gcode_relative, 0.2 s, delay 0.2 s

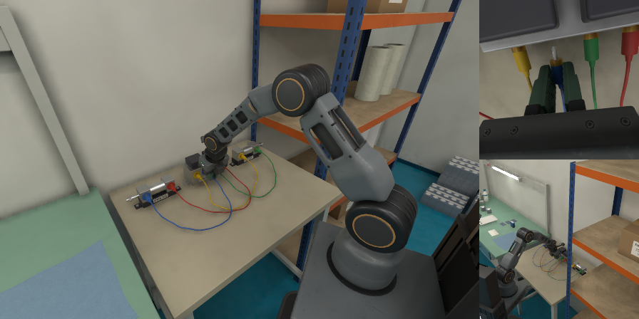R 591 -153 855, 31 -14 -94, -41 -91 0, 13. Base. Camera 162 456 1383, 38 -76 -53, -89 -45 -1

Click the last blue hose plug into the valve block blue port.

G91 G1 X8.6 Y-3.7 Z0.5 A-0.1 B-0.2 C0.0 S0.0
